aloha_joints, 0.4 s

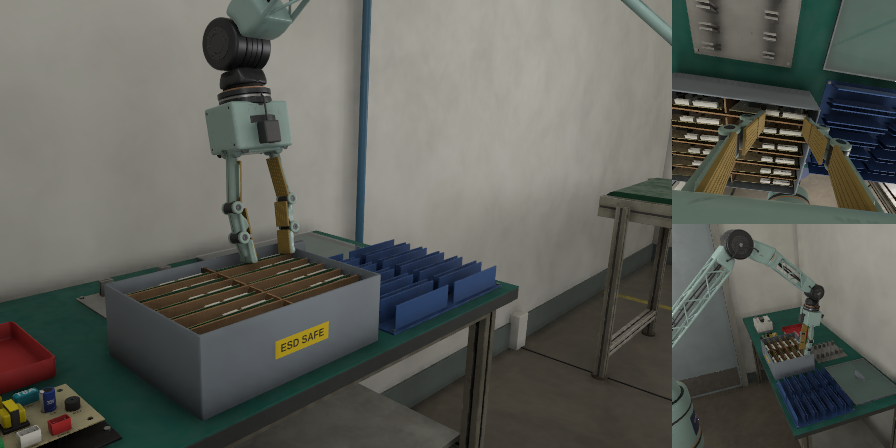R joints -10 44 89 2 60 7, 798 142 876, -22 0 -97, 2 -100 0, 77. Torso joints 24. Base. Camera 23 759 1160, 68 -69 -24, -71 -71 2
[-0.168, 0.760, 1.559, 0.039, 1.046, 0.127, 0.44, 0.024, 0.000, 0.000, 0.000]

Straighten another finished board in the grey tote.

[-0.167, 0.774, 1.538, 0.039, 1.076, 0.126, 0.44, 0.024, 0.000, 0.000, 0.000]
